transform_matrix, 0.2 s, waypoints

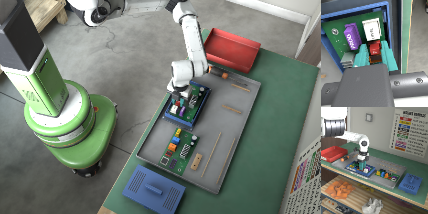R 675 -58 53, 0 0 -100, -98 22 0, 27. Base. Camera 770 -750 1187, -13 49 -86, 97 24 -1
matrix: -0.216 -0.976 -0.002 0.675 -0.976 0.216 -0.003 -0.058 0.004 0.001 -1.000 0.053; gripper: 0.027
base: 0.000 0.000 0.000

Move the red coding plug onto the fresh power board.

matrix: -0.217 -0.976 -0.001 0.676 -0.976 0.217 -0.004 -0.058 0.004 0.000 -1.000 0.053; gripper: 0.000
